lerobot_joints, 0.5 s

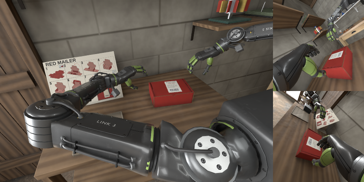R joints 130 45 -131 103 -34 35 136, 484 -113 1021, 7 17 -98, 35 92 18, 56, tips 14 12 125, 21 82 125, 4 82 125, -13 83 122, -27 85 109. L joints 112 64 -126 91 15 47 73, 517 201 1021, 26 -66 -70, -22 67 -71, 70, tips 15 -4 124, 21 -89 125, 4 -89 125, -12 -90 122, -28 -90 109. Torso joints 359. Base. Camera -64 351 1379, 80 -17 -57, -26 -96 -8
{"right_j1.pos": 130.2, "right_j2.pos": 45.3, "right_j3.pos": -130.5, "right_j4.pos": 102.7, "right_j5.pos": -33.6, "right_j6.pos": 35.2, "right_j7.pos": 135.9, "right_grip.pos": 58, "right_thumb_x.pos": 14.5, "right_thumb_y.pos": 11.6, "right_thumb_z.pos": 124.6, "right_index_x.pos": 21.3, "right_index_y.pos": 82.3, "right_index_z.pos": 125.4, "right_middle_x.pos": 3.9, "right_middle_y.pos": 82.5, "right_middle_z.pos": 125.5, "right_ring_x.pos": -13.0, "right_ring_y.pos": 82.5, "right_ring_z.pos": 121.6, "right_little_x.pos": -27.2, "right_little_y.pos": 85.3, "right_little_z.pos": 109.2, "left_j1.pos": 112.1, "left_j2.pos": 63.5, "left_j3.pos": -126.4, "left_j4.pos": 91.0, "left_j5.pos": 14.8, "left_j6.pos": 46.9, "left_j7.pos": 72.8, "left_grip.pos": 73, "left_thumb_x.pos": 14.8, "left_thumb_y.pos": -4.4, "left_thumb_z.pos": 124.3, "left_index_x.pos": 21.1, "left_index_y.pos": -89.0, "left_index_z.pos": 125.3, "left_middle_x.pos": 3.8, "left_middle_y.pos": -89.4, "left_middle_z.pos": 125.1, "left_ring_x.pos": -12.3, "left_ring_y.pos": -89.6, "left_ring_z.pos": 122.1, "left_little_x.pos": -27.5, "left_little_y.pos": -90.3, "left_little_z.pos": 108.9, "t1.pos": 359.4, "forward.pos": 0.0, "left.pos": 0.0, "turn_left.pos": 0.0}

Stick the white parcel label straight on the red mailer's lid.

{"right_j1.pos": 130.1, "right_j2.pos": 59.3, "right_j3.pos": -126.2, "right_j4.pos": 102.7, "right_j5.pos": -36.3, "right_j6.pos": 42.9, "right_j7.pos": 133.4, "right_grip.pos": 62, "right_thumb_x.pos": 14.5, "right_thumb_y.pos": 9.5, "right_thumb_z.pos": 124.6, "right_index_x.pos": 21.3, "right_index_y.pos": 84.4, "right_index_z.pos": 125.4, "right_middle_x.pos": 3.9, "right_middle_y.pos": 84.6, "right_middle_z.pos": 125.4, "right_ring_x.pos": -13.0, "right_ring_y.pos": 84.7, "right_ring_z.pos": 121.6, "right_little_x.pos": -27.2, "right_little_y.pos": 87.2, "right_little_z.pos": 109.3, "left_j1.pos": 111.9, "left_j2.pos": 63.4, "left_j3.pos": -126.4, "left_j4.pos": 90.7, "left_j5.pos": 14.8, "left_j6.pos": 47.0, "left_j7.pos": 72.8, "left_grip.pos": 73, "left_thumb_x.pos": 14.8, "left_thumb_y.pos": -4.3, "left_thumb_z.pos": 124.3, "left_index_x.pos": 21.2, "left_index_y.pos": -89.2, "left_index_z.pos": 125.3, "left_middle_x.pos": 3.9, "left_middle_y.pos": -89.0, "left_middle_z.pos": 125.2, "left_ring_x.pos": -12.2, "left_ring_y.pos": -89.8, "left_ring_z.pos": 122.1, "left_little_x.pos": -27.7, "left_little_y.pos": -91.6, "left_little_z.pos": 108.4, "t1.pos": 359.5, "forward.pos": 0.0, "left.pos": 0.0, "turn_left.pos": 0.0}
